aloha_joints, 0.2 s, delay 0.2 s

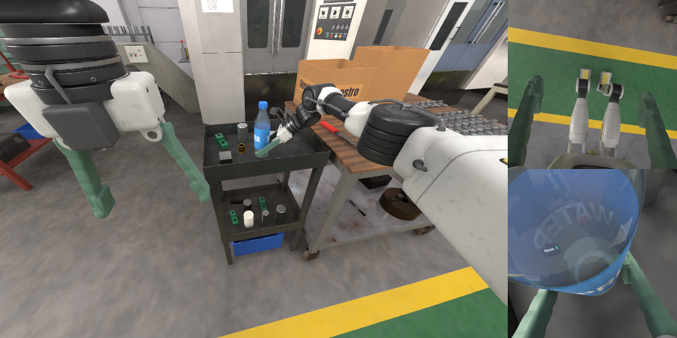R joints 122 14 -91 23 -60 35 43, 862 -182 892, 28 62 -73, 91 -42 -1, 64. L joints 169 18 -90 114 -84 44 -171, 424 93 1130, 0 0 -100, 0 -100 0, 124. Torso joints 328. Camera 234 -17 1327, 74 -15 -65, -20 -98 0
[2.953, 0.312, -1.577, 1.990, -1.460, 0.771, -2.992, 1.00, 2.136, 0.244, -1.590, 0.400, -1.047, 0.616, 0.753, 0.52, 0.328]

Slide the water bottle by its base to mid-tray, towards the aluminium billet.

[2.953, 0.313, -1.576, 1.992, -1.460, 0.771, -2.991, 1.00, 2.159, 0.200, -1.727, 0.329, -0.988, 0.744, 0.809, 0.51, 0.328]
